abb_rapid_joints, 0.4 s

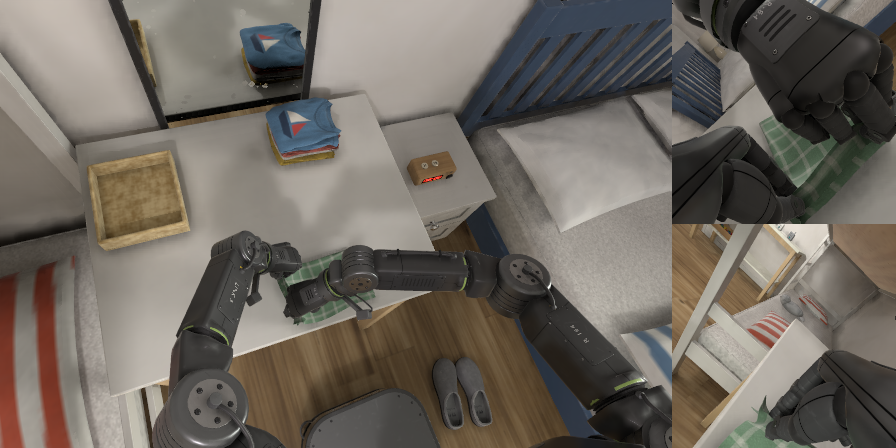R joints 69 5 -87 73 90 -47 -30, 477 168 869, -1 10 -100, 0 100 10, 0, tips 11 31 106, 15 42 105, 6 42 105, -9 36 47, -18 35 43. L joints 95 33 -127 68 -31 50 96, 569 170 868, -2 5 -100, -1 100 5, 0, tips 13 -29 105, 15 -41 105, 6 -39 104, -9 -36 47, -18 -36 43. Torso joints 722. Base. Camera 339 274 1748, 32 -27 -91, -35 -93 15
T_ROB_R: MoveAbsJ [68.5,4.8,-86.6,73.1,89.8,-46.7,-30.4], vmax, fine, tool0;
T_ROB_R: g_MoveTo 0.0;
T_ROB_R: Set_thumb [10.9,30.8,106.0];
T_ROB_R: Set_index [14.9,41.7,105.1];
T_ROB_R: Set_middle [6.5,41.9,104.9];
T_ROB_R: Set_ring [-8.9,36.0,46.8];
T_ROB_R: Set_little [-18.2,34.7,43.0];
T_ROB_L: MoveAbsJ [94.7,32.8,-126.8,67.7,-31.2,50.3,95.7], vmax, fine, tool0;
T_ROB_L: g_MoveTo 0.0;
T_ROB_L: Set_thumb [13.2,-28.9,104.9];
T_ROB_L: Set_index [14.6,-41.2,104.9];
T_ROB_L: Set_middle [6.1,-39.3,103.9];
T_ROB_L: Set_ring [-8.5,-36.0,46.9];
T_ROB_L: Set_little [-18.3,-35.5,42.8];
Set_torso [722.4];
Set_base [0.0,0.0,0.0];

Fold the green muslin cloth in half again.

T_ROB_R: MoveAbsJ [64.8,15.5,-81.2,82.4,96.3,-42.8,-38.8], vmax, fine, tool0;
T_ROB_R: Set_thumb [14.7,59.1,94.1];
T_ROB_R: Set_index [16.7,29.4,99.6];
T_ROB_R: Set_middle [3.9,32.2,99.3];
T_ROB_R: Set_ring [-9.0,36.2,46.4];
T_ROB_R: Set_little [-17.9,34.7,43.0];
T_ROB_L: MoveAbsJ [98.5,27.6,-127.2,70.4,-36.8,49.2,106.8], vmax, fine, tool0;
T_ROB_L: Set_thumb [15.4,-52.3,95.3];
T_ROB_L: Set_index [16.7,-29.4,100.4];
T_ROB_L: Set_middle [4.3,-32.7,100.1];
T_ROB_L: Set_ring [-9.0,-35.4,47.3];
T_ROB_L: Set_little [-18.0,-35.6,43.0];
Set_base [0.1,0.2,0.0];
